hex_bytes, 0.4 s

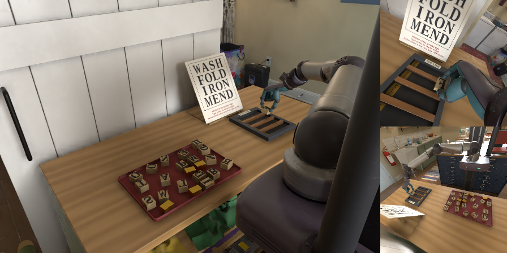R 330 576 1176, -23 97 -12, -59 -4 81, 18, tips 14 24 124, 15 70 125, 6 45 63, -10 43 56, -22 42 51. Base. Camera 636, -2 49 87, 100 3 0

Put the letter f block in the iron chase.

7D37E48957828027E3F8A800800800800800800800800800800800800800800800800800800
